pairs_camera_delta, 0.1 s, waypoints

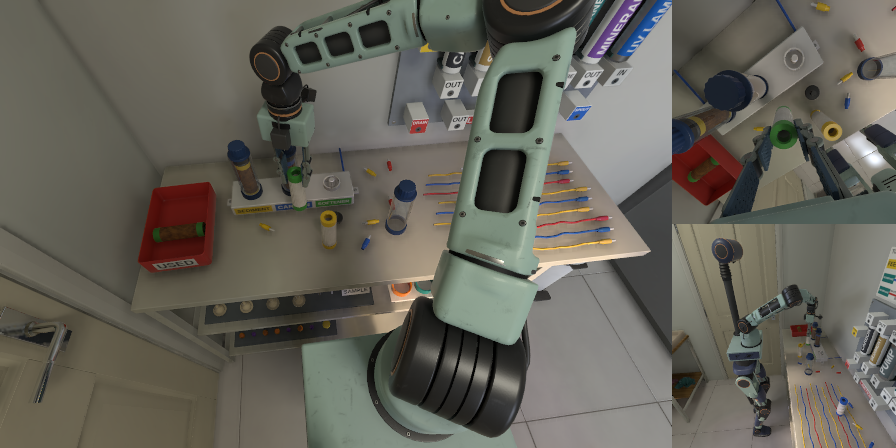R -95 -113 727, -1 55 84, 97 20 -12, 37. Base. Head -8 57. Camera 741, 0 -55 -84

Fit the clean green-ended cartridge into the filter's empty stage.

position x=+59 y=-65 z=+29 rotation rx=+0.4 ry=-7.5 rz=-12.3 grip=-36 | base forward=+0 left=+0 turn_left=+0.0 | head pan=+0.2 tilt=-0.3
